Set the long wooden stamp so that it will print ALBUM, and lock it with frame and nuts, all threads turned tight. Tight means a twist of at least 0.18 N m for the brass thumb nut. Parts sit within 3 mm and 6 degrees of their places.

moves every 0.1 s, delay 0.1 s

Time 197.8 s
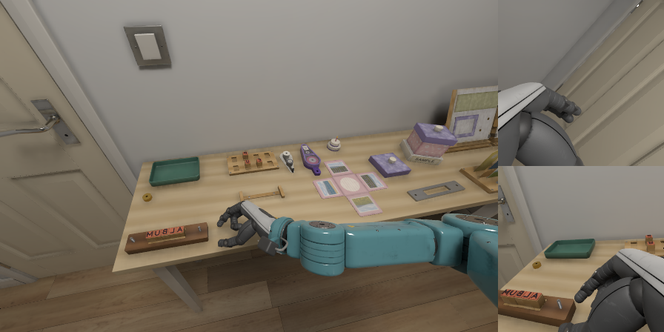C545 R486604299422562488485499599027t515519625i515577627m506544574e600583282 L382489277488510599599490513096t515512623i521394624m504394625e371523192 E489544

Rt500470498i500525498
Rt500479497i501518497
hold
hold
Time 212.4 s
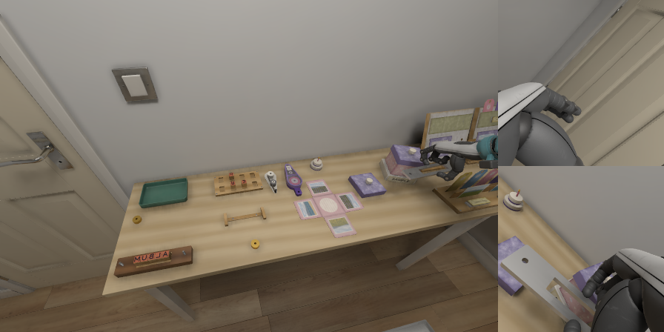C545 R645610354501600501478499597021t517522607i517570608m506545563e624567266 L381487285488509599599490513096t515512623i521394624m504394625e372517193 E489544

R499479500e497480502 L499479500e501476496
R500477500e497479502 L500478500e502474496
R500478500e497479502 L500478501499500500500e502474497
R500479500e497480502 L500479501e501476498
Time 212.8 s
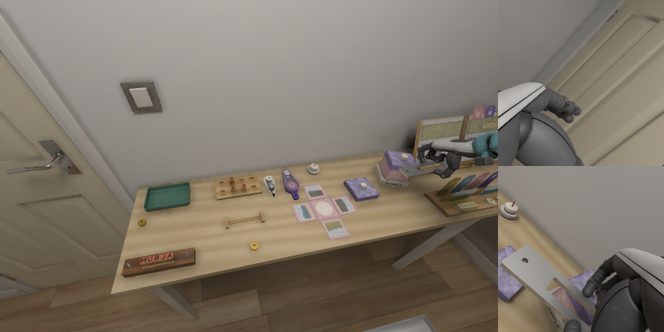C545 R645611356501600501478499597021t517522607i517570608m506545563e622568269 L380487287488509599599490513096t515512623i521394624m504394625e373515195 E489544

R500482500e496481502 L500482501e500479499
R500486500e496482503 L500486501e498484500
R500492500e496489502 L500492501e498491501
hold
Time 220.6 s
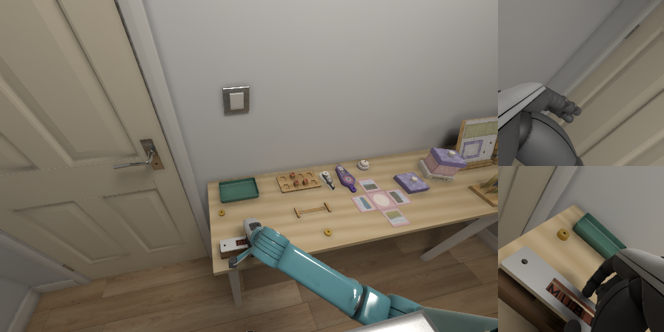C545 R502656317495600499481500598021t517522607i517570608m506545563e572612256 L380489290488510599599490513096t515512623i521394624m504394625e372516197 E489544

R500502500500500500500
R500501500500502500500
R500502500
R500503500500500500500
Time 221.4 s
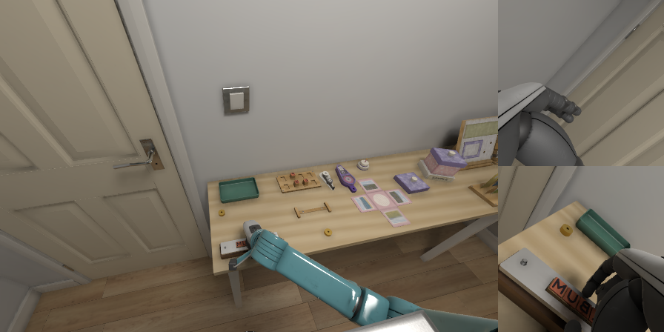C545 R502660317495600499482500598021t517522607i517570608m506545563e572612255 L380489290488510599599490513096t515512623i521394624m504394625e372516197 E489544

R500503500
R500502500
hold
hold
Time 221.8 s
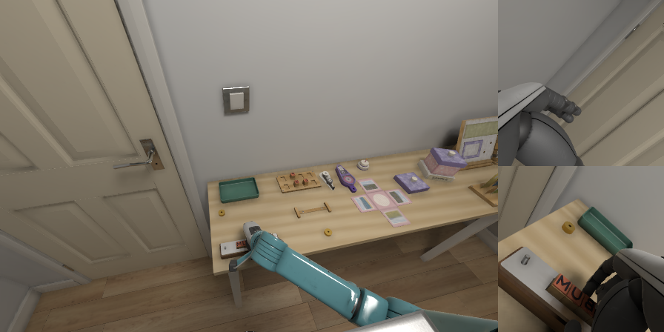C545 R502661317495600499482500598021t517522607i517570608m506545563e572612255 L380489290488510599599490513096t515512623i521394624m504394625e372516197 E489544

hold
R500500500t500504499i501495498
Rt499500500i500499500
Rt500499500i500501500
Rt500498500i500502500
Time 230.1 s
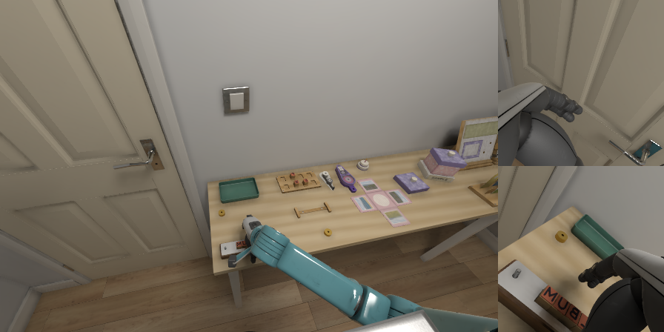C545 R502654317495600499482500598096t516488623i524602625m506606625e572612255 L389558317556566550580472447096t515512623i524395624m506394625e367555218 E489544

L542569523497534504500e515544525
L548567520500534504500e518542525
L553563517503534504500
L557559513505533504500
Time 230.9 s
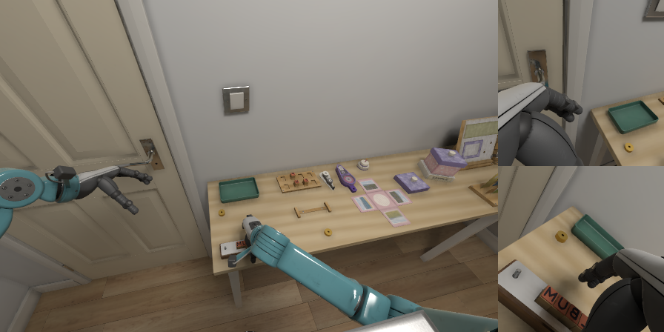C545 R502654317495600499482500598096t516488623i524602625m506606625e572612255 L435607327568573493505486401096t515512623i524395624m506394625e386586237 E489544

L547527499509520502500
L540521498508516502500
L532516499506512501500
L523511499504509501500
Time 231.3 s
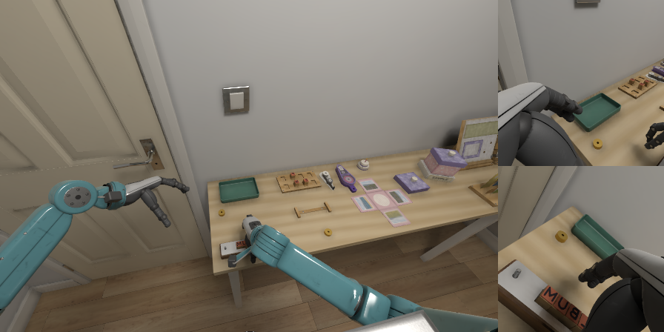C545 R502654317495600499482500598096t516488623i524602625m506606625e572612255 L453617326563576485480498402096t515512623i524395624m506394625e394592242 E489544

L513506499503505500500
hold
hold
L500499500500500500500
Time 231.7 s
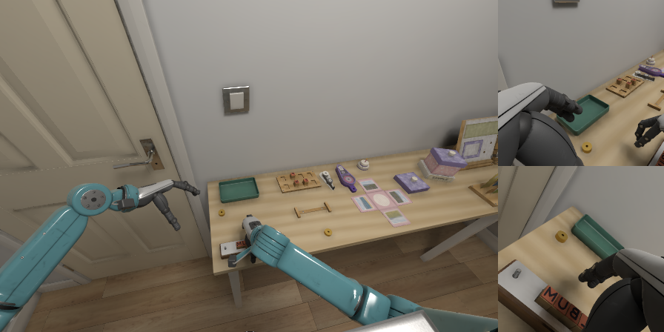C545 R502654317495600499482500598096t516488623i524603625m506606625e572612255 L456619326563577485476500403096t515512623i524395624m506394625e396593242 E489544

L500500500
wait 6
R504493501500499500500t499506502i500499500m500498500 L503500504500501501500t500499500i500504501m500502500
R510486502500497500500t499514502i500494500m500493500 L506499510500502502500t500493501i500510501m500507500
R522484505500494500500t500517502i500490500m500488500e526491508 L510499515501503504500t500488501i500514501m500512500
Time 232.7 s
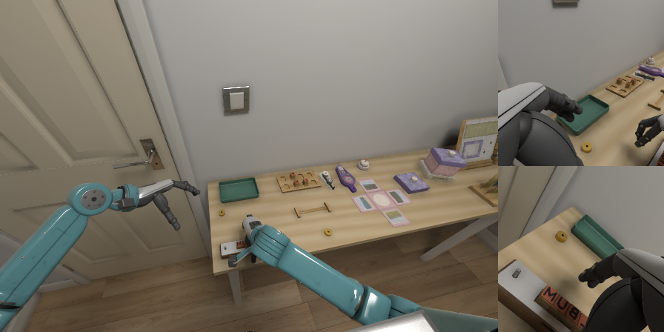C545 R503652317495600499480500598096t515490624i524600626m506605625e574611256 L457619327562577484475500403096t515511623i524397625m506395625e397593245 E489544

R535485508500492499500t500513500m500488500e539486509 L512500520502505506500t500485501i500512500m500512500
R545488510500489499500t500509500i500492499m500488500e549480507 L516499525503508509500t500487500i500511500m500512500
R551493510500486499500t500510500i500490500m500488500e555474506 L519500529504510511500t500488500i500511500m500512500
R554496511500485499500t500513500i500489500m500488500 L521505531505512513500t500487500i500511500m500512500
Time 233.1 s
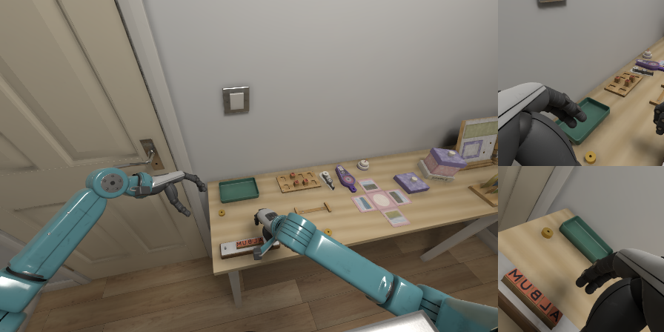C545 R516647320496600499469500595071t515506625i524591626m506592625e588606259 L462619334554582481468500405072t515497624i524411626m506408625e402591254 E489544

R555498511500484499500t500511500i500488500m500488500 L521512530507514514500t500487500i500511500m500512500
R555499512500483499500t500503500i500493500 L518520525508514515500t500490500i500505500m500511500
R555500511500483499500t500502499i500498499m500497499 L514529519509514515500t500497500i500505500m500505500
R554502511500483499500t500499500i500498500m500498500 L510534513510514514500t500498500m500504500
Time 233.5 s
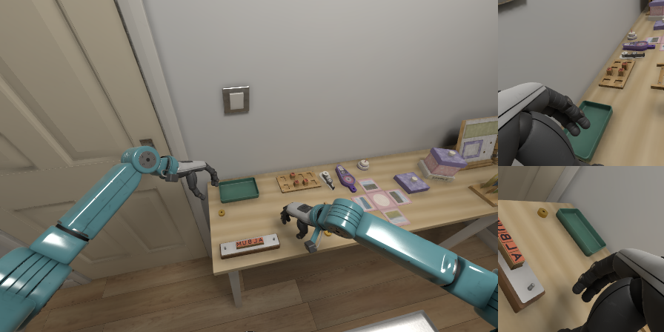C545 R542645325498600499444500583045t515517625i524577626m506577626e615585261 L470626348529594482447500415042t515482624i524424626m506424625e417584271 E489544

R552504511500484499500t500503500i500496500m500496500 L507535509510514513500t500498500i500503500
R548506510500487500500t500503500i500497500m500497500 L505534505509512511500t501489498i499507499m500506499
R542508509500490500500t500501500 L504531503508510509500t500499500i500501500m500501500
R534511507501493500500t500504500i500498500m500498500 L503527501507508507500i500499500
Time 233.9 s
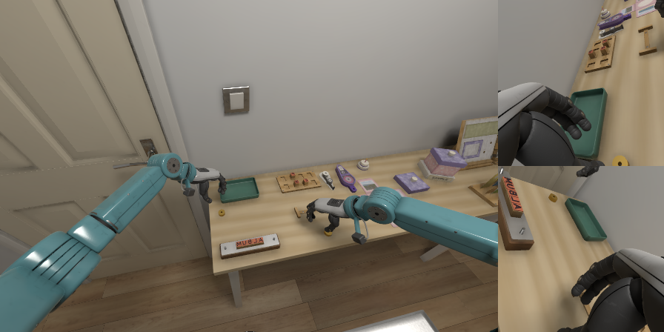C545 R564647329500600499428500569040t515520625i524574625m506574625e624570262 L472641352509599491432500427032t516476624i523429625m506428625e425585274 E489544

R525513505501495500500t500509498i500495499m500496499 L502524500506507505500
R515514502500496500500t500502500i500499500m500499500 L501520500504505504500
R506512500t500498500 L500516500503503503500
R501507500500499499500 L501511500502502502500
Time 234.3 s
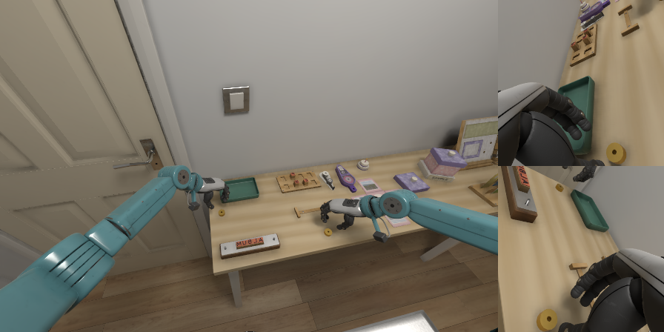C545 R574653331499600500423499564032t515524624i524571625m506572625e624571263 L473651352501600498425500434037t515479624i524427625m506427625e429586274 E489544

R500502500500499499500 L500508499
R500500500 L500504500501501500500
hold
L500500500500500500500
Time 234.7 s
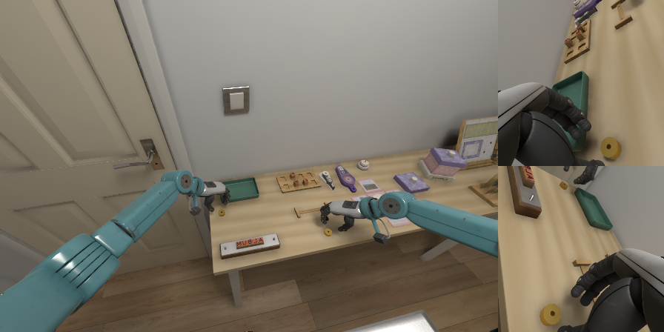C545 R574654332500600500423500563037t515521624i524573625m506573625e623571263 L473654352500600500424500435037t515480624i524427625m506427625e430587273 E489544

hold
R500501499 L500501499
R498506497 L502506497
R496511495 L504511495
R495516494 L506515494
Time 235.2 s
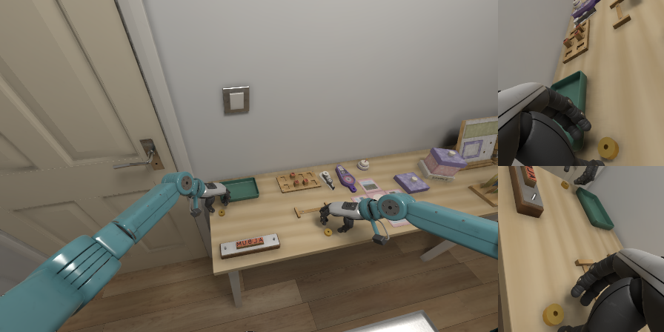C545 R573656330500600500423500563037t515521624i524573625m506573625e623573262 L474656351500600500424500435037t515480624i524427625m506427625e431588273 E489544

R496517495t500503500i500498500m500498500 L505517495t500497500i500503500m500503500
R498514497i500499500m500499500 L503515497i500502500m500501500
R499510499t500508499i500497500m500497500 L501511499t500491499i500504499m500504499
R500506500t500503500i500496500m500496500 Lt500496500i500504500m501504500
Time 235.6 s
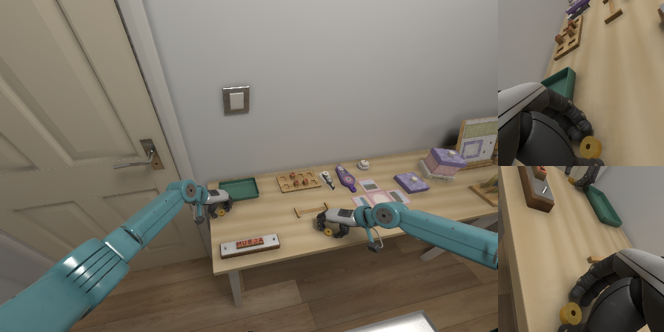C545 R572662329500600500423500563032t515524624i524571625m506571625e621576262 L475662349500600500424500435032t515476624i524429625m506429625e435589272 E489544

Rt500508500i500491500m500491500 Lt500492500i500509500m501509500
Rt500501500i500496500m501497500 L499501501t500499500i500501500m501500500
Rt501508498i500497499m500497499 Lt500491498i499504499m500504499
Rt501515495i499494498m500494497 L500501500t501483495i499506498m499507497
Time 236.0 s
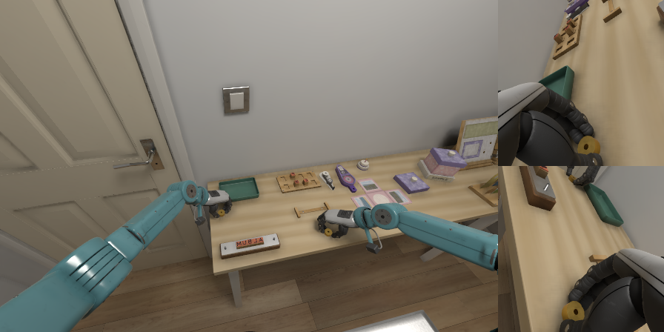C545 R572663329500600500423500563022t515529624i524565625m506566625e621577262 L475663350500600500424500435022t516471624i524434625m507433625e435588273 E489544

Rt502519495i499492498m500492497 Lt501480494i499509498m499510497
Rt501516496i499491498m500492497 Lt501484495
R500498501 L500498500
R500491500t500509497i499494498m500495498 L500491500t500490497i500504499m500507498
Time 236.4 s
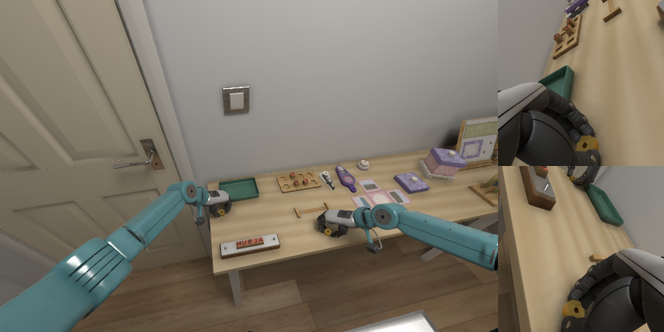C545 R572663329500600500423500563018t516532624i524565625m506565624e621577262 L475663349500600500424500435016t516467623i523437625m506435625e435589273 E489544

R498482500t500509497 L500482499500497500500
R491475499500496500500 L501476494499487501500
R482471498500492500500i499495499 L501474489499476501500i499504499
R468475496500487500500 L503478482500467500500t500488497i499505499m499508497e484522472
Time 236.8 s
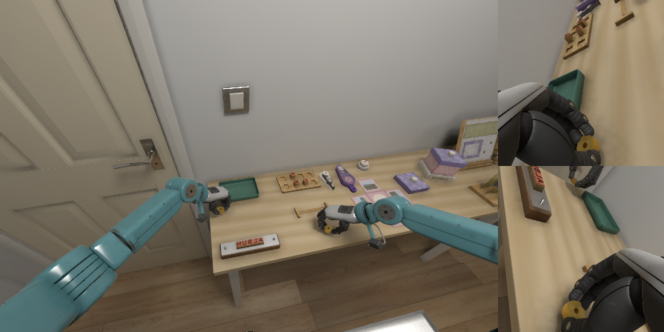C545 R568653329500600500419500559018t515531624i524564625m507565624e623572263 L475653347499600499437498422017t516468624i524437625m507434625e426592268 E489544

R455483494500482501500 L504483476500461499500t501486495i499506498m499509496
R445490493500479501500 L504488473501457499500t501484495i499507498m499510496
R441494492500476500500 L503492472501455500500
R442498492500477500500 L504496471500454500500t500483495i499507498m500510497
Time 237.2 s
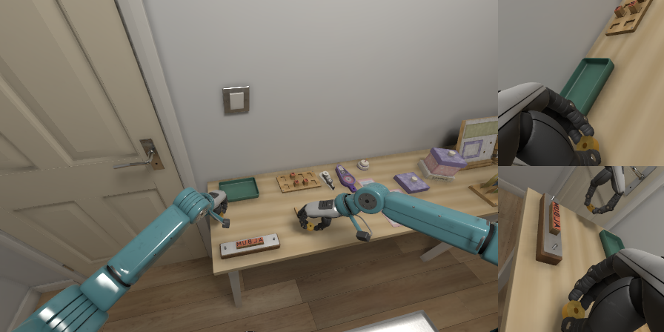C545 R546648326500600500405500532019t515531624i524565625m507565624e616579270 L476648336500600500493500400016t516467624i524438625m506435625e429603254 E489544

R446499493500479500500 L504498471500453500500
R454500494500484500500 L505500470500455501500e536508487
R462500495500488500500 L505500470499458501500e523500500
R472500496500493501500 L505500472499464500500e513496507
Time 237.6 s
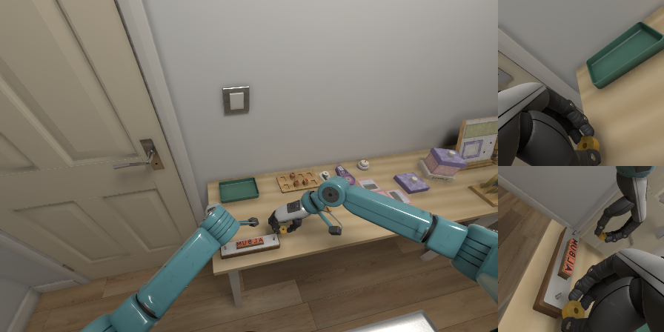C545 R526648323500600500400500507019t515531624i524565625m507565624e603587278 L478648323501600500556500417016t516467624i524438625m506435626e442608248 E489544

R481500498500496501500 L504501475499471500500e510496507
R490500499500498500500 L504500479499478501500m500511495e507497506
R496500499 L503500483499485501500e504498505
L501500490499492500500e501498503
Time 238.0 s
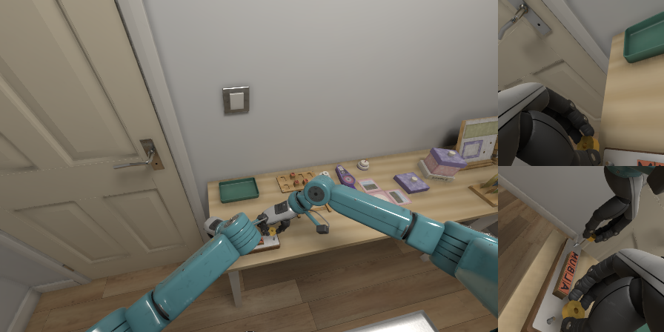C545 R520648322500600500400500503019t515531624i524565625m507565624e599588280 L479647314500600500581500441016t516467624i524438625m507435625e445606250 E489544

R500499500 L501500496e500499502
hold
hold
hold
hold
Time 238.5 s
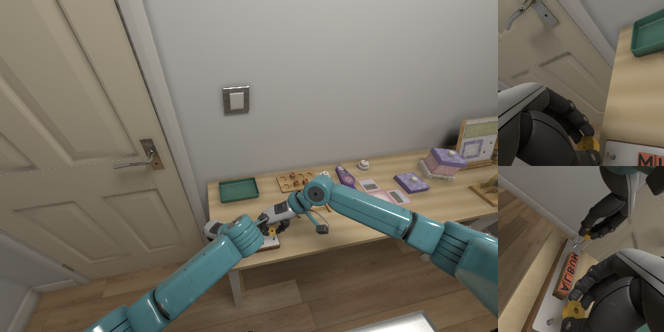C545 R520647322500600500400500503019t515531624i524565625m507565624e599588280 L479647313500600499582499443016t516468624i524438625m507435625e445606251 E489544

R502503498 L503503501
R504506496 L506506502e503497505
R505509495 L507508502e502496507
R505509495 L507509501e502496506
R503508497 L504508501e501497504
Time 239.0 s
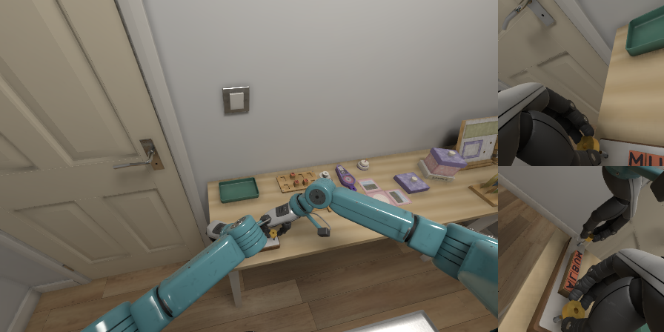C545 R522650321500600500400500503019t515531624i524565625m507565624e600589278 L481650313500600499582499443016t516468624i524438625m507435625e446605253 E489544

R501506499 L502506501e499498504
R500505501 L500505501e498498505
R500504502 L500503501e497497505
R500502501 Le498497505
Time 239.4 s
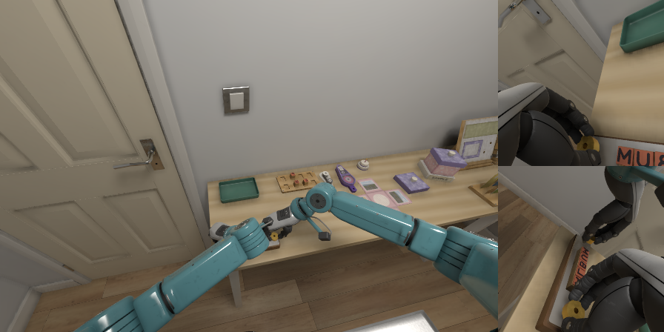C545 R523653321500600500400500503018t515531624i524565625m507565624e600589278 L482653314500600499582499443016t516468624i524438625m507435625e445604255 E489544

R501501499t501511497i499494498m499495499 L501501499
R501501498t502513497i499493498 Le497498504
R500501498t501511497i499494498 L500500498
R498500498t501509497 L498500499e494497505
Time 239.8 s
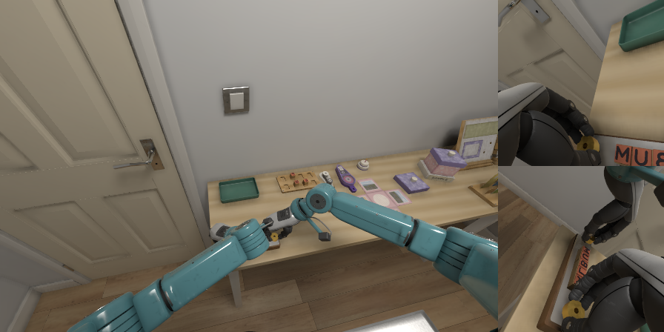C545 R523653320500600500400500503018t516532624i524565625m506565625e600589278 L483653313500600500582499443016t516468624i524438625m507435625e444603256 E489544

R497500500 L497500499e494497506
R498500502 L498500501e496496506
L499500503e498496505
R501500501 L501501501e500498503
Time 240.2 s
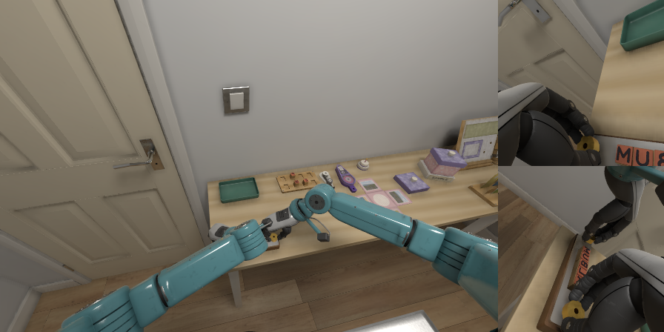C545 R522654320500600500400500503018t516531623i523564625m506564625e600590278 L482653313500600499582499443016t516468624i524438625m507435625e442602258 E489544

R502501500
R501502500 L501502499
R501503500 L501502500
hold
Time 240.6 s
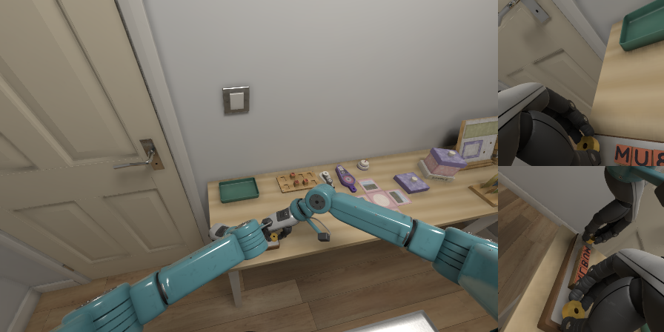C545 R522654320500600500400500503018t516531623i523565625m506564625e600590278 L482654313500600499582499443016t516468624i524438625m507435625e442602258 E489544

hold
L500500500
hold
R500500500500501500500
R500502500499506500500 L500502499501506501500
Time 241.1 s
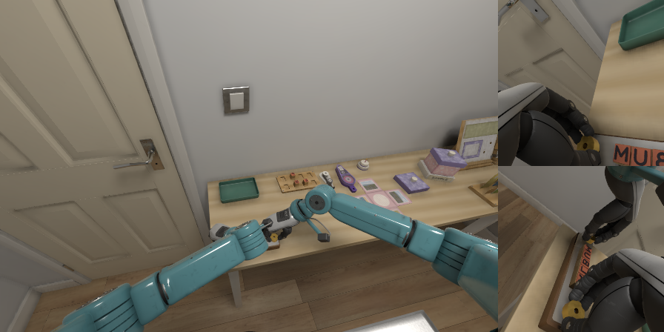C545 R523654320500600500400500503018t516531623i523565625m506564625e600590278 L482654313501600499582499443016t516468624i524438625m507435625e442602258 E489544

R500503500499514500500 L500504499501514501500
R500502499500527500500 L499503500500526500500
R499502499500539499500 L499502500500538500500e459495501
R499502499500546499500t500511497i499493498 L499502500500545500500
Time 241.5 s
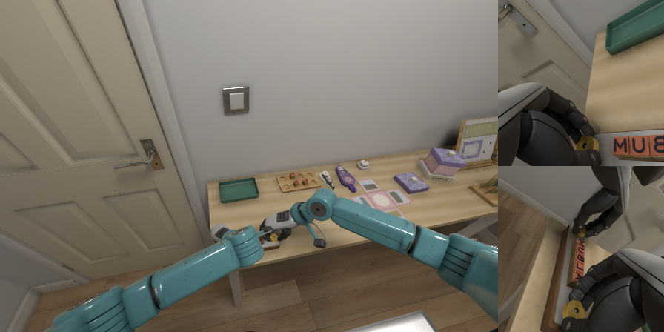C545 R522655320500600500405500532018t515531623i524565625m506564625e602593272 L482655314500600500563500422016t516468624i524438625m507436625e432601258 E489544

R499501499500550500500t501513496m500494497 L498502500500548500500
R499501500501551500500t502516495i499492498m500493497 L498502499500549500500e453480504
R499501500501551500500 L498502499500549500500
R499501500500551500500i499492498 L498502500499549500500
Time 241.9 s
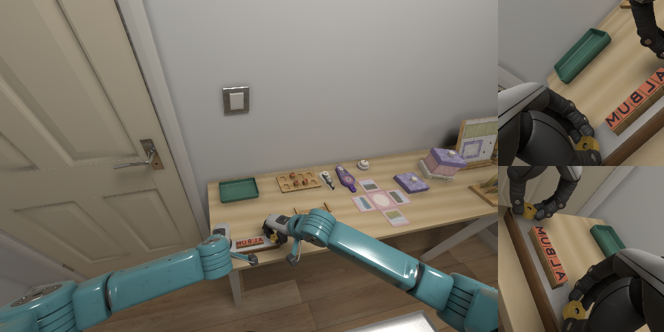C545 R522655320500600500450500587018t514531623i524564624m506564624e591606255 L482655313500600501497501400016t516468624i524438625m507436625e412593260 E489544

R500501501500551500500 L498502500499550500500e470467515
R500501501500551499500e441519481 L499502500499550499500
R499501500500550499500e452509501 L499502500499548499500
R500501500500542499500e466503513 L499502500499540499500
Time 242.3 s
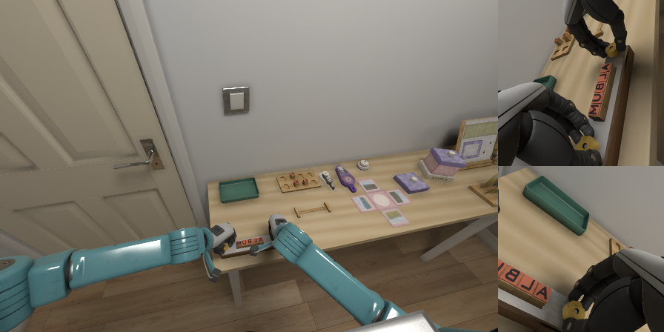C544 R522655320499600500523500597017t514531623i524564625m506564624e569614248 L482655313500600500431500428016t516468624i524438625m507436625e404577269 E489544

R500501500500532499500t502514496i499493498m500494498 L499501500500530499500t500485494m500508497
R500500500t501506498i499497499m500498499 L499501501500516500500t500493498i499502499m500503499
R500500500500501500500t500499500i500501500m500501500 L500501501500501500500t500501500i500499500m500499500
R500499500500485500500t500499500i500501500m500501500e521498504 L501500500500486500500i500499500
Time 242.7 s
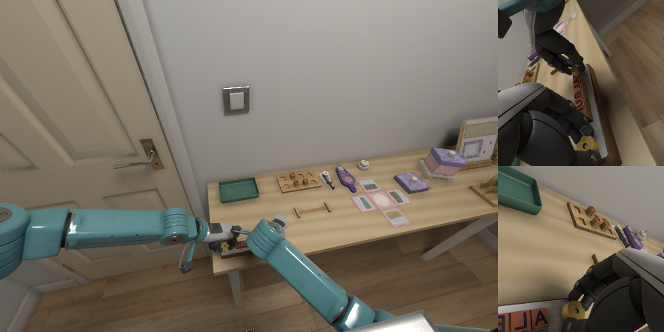C545 R522655320500600500557500582019t514531623i524564625m506564624e562614250 L482655313500600500410500456017t517469624i524438625m507435625e406567276 E489544

R500499500500472500500t500499500i500502500m500502500 L501500499500473500500t500501500i500498500m500498500
R501500500500461500500t500498500i500502500m500502500e549490509 L500501500500462501500t500502500i500497500m500498500e497543469
R501500499499454500500t500497500i500503500m500504500 L499500502500454500500t500505500i500495500m500496500
R501500500499450500500 L499499503501451500500t500507500i500495501m500495500
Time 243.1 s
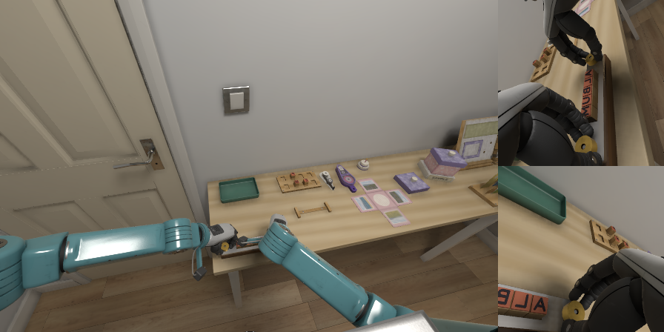C545 R522655320500600500515500599023t514529623i524567625m506567624e581610253 L482655313500600499437499423022t516471624i524435625m507431625e405584265 E489544

R500500500500449501500t500497500i500502500m500502500e552472524 L500499502501450500500i500495501e527536482
R500499500500449501500t500497500i500502500m500501500 L501499501501450500500t500503500m500499500
R501500500499450501500t501497501m500501501 L501500501501450501500e542526493
R501500500499451501500 L500500501501451501500t499500500
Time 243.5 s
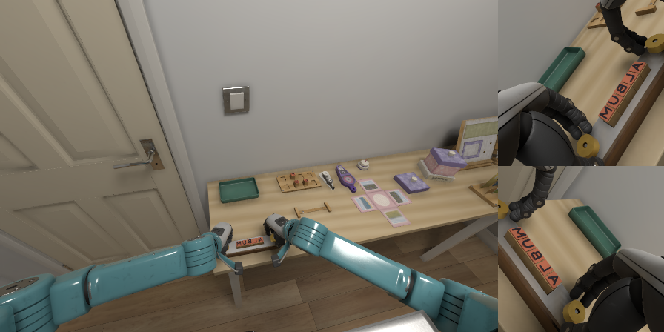C545 R522655320501600500443500582029t514525623i524569625m506570625e600597265 L482655313500600499504499400033t516477624i524430626m507428625e418597259 E489544

R501500501499453501500i500501501 L500500501501453500500t499499500i500501500
R501500502500456501500t500506500i500495500m501495500 L500501500500456500500t499493500i500507500m500505500e545510499
R501500503500460501500t500511500i500489500m501489500 L500501500500459501500t500489500i500511500m500511500
R500500502500469501500t500504499i500499499m500498499 L500500501500469501500i500506500m500511500
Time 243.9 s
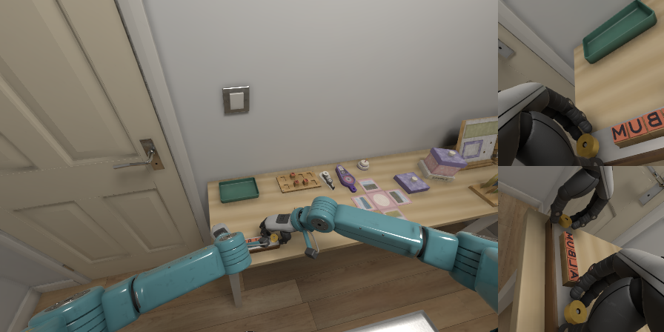C545 R522655320500600500404500529027t515526624i524568625m506568625e603585280 L482655313501600500565499424027t515474624i524433626m507431625e437602258 E489544

R500500501499480500500t501508498i499498499m499497498 L500501500500481501500t500496500i500501499m500505500e519498503
R500500500499493500500t501513495i499497498m499495496 L500501499501494501500t501496499i499504499m499501499
R499499500500505500500t501516495i499493498m500492497 L500501499500505500500t502488496i499508498m499504497
R499500500500518500500 L500500500500517500500t503482494i498511497m499507496
